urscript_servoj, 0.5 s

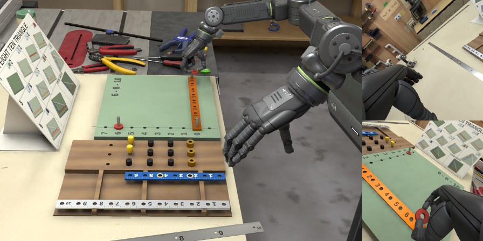R joints 96 101 -106 90 113 -56 -19, 386 -539 89, -14 25 -96, 99 8 -13, 13, tips 14 22 91, 14 56 92, 5 38 53, -8 36 47, -18 35 43. L joints 162 63 -132 106 102 -76 36, 471 318 394, 0 0 -100, -100 0 0, 81, tips 13 10 103, 18 -89 104, 3 -90 105, -11 -90 102, -24 -88 86. Torso joints 769. Base. Camera 710 879 829, -16 -82 -54, -98 17 3
servoj([1.6746, 1.7668, -1.8424, 1.5645, 1.9652, -0.9761, -0.3365]) # right
rq_move(215) # right
set_thumb([0.014, 0.022, 0.091]) # right
set_index([0.014, 0.056, 0.092]) # right
set_middle([0.005, 0.038, 0.053]) # right
set_ring([-0.008, 0.036, 0.047]) # right
set_little([-0.018, 0.035, 0.043]) # right
servoj([2.8249, 1.1076, -2.3039, 1.8541, 1.7772, -1.3344, 0.6261]) # left
rq_move(0) # left
set_thumb([0.013, 0.010, 0.103]) # left
set_index([0.018, -0.089, 0.104]) # left
set_middle([0.003, -0.090, 0.105]) # left
set_ring([-0.011, -0.090, 0.102]) # left
set_little([-0.024, -0.088, 0.086]) # left
set_torso([0.769])
set_base([0.000, 0.000, 0.0000])

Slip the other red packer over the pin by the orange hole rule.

servoj([1.6475, 1.6821, -1.8922, 1.2367, 2.1440, -1.0084, -0.5778]) # right
rq_move(255) # right
set_thumb([0.014, 0.027, 0.088]) # right
set_index([0.015, 0.049, 0.089]) # right
set_ring([-0.008, 0.035, 0.048]) # right
set_little([-0.018, 0.035, 0.044]) # right
servoj([2.8258, 1.1081, -2.3040, 1.8546, 1.7771, -1.3353, 0.6259]) # left
set_base([0.000, 0.000, -0.0002])
